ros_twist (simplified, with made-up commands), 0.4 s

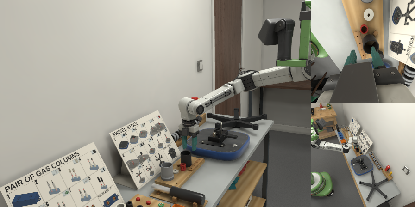R 887 72 128, -1 0 -100, 100 -7 -1, 46. Base. Camera 291 1295 729, 52 -81 -25, -85 -53 -6

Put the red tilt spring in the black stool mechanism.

twist: {linear: {x: 0.037, y: 0.105, z: -0.041}, angular: {x: 0.01, y: -0.01, z: 0.06}}
gripper: {position: 0.046}
cmd_vel: {linear: {x: 0.000, y: 0.000}, angular: {z: 0.000}}
